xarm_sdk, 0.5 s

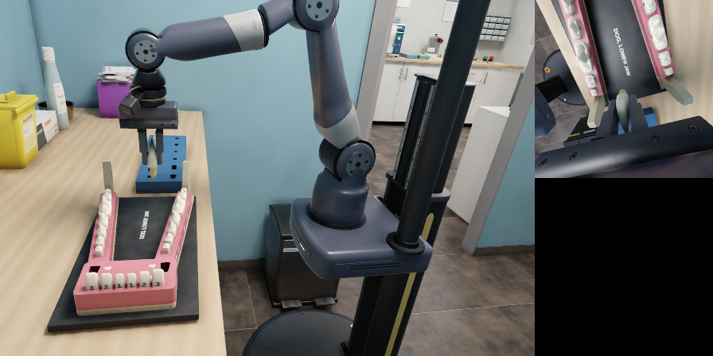R 527 41 141, -1 -1 -100, 100 -1 -1, 18. Base. Camera 457 803 453, -22 -88 -42, -98 20 8
arm.set_servo_cartesian([526.9, 40.9, 140.8, -179.7, 0.5, 89.2])
arm.set_gripper_position(142)
base.move(0.0, 0.0, 0.0)

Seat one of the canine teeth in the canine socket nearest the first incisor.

arm.set_servo_cartesian([560.7, 162.6, 148.8, -180.0, 0.1, 89.2])
arm.set_gripper_position(0)
base.move(-0.1, 0.1, 0.0)
